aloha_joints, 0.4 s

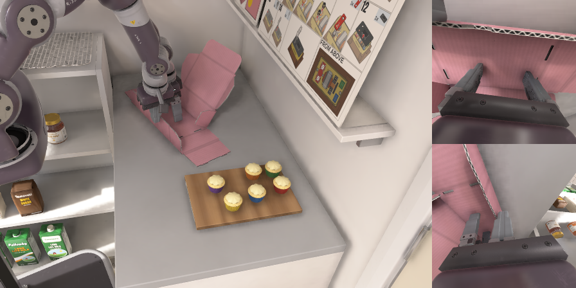R joints -20 43 19 94 40 22 -107, 451 11 64, 4 26 -96, -100 -1 -4, 0. L joints -13 52 26 69 -3 27 15, 539 87 16, 11 0 -99, 0 100 0, 87. Torso joints 806. Base. Camera 136 -839 683, 42 66 -63, 86 -51 4
[-0.220, 0.909, 0.450, 1.208, -0.053, 0.463, 0.268, 0.93, -0.353, 0.742, 0.332, 1.641, 0.690, 0.378, -1.876, 0.00, 0.806, 0.000, 0.000, 0.000]

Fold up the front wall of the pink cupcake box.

[-0.218, 0.916, 0.453, 1.207, -0.038, 0.459, 0.252, 0.93, -0.324, 0.892, 0.256, 1.502, 0.569, 0.476, -1.767, 0.00, 0.806, 0.000, 0.000, 0.000]
